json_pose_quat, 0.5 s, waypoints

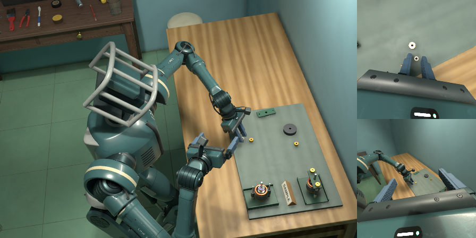R 384 -49 432, 22 94 -25, 96 -17 21, 110. L 413 282 43, 41 -13 -90, -32 -95 -1, 25. Base. Camera 596 -992 1635, -22 63 -75, 97 23 -10
{"right": {"position": [0.384, -0.049, 0.432], "rotation": [0.325, -0.563, -0.557, -0.518], "gripper": 0.110}, "left": {"position": [0.413, 0.282, 0.043], "rotation": [0.031, 0.962, -0.157, 0.220], "gripper": 0.025}, "base": [0.000, 0.000, 0.000]}

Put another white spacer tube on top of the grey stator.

{"right": {"position": [0.385, -0.050, 0.432]}, "left": {"position": [0.414, 0.283, 0.040], "rotation": [0.032, 0.961, -0.161, 0.220], "gripper": 0.008}}
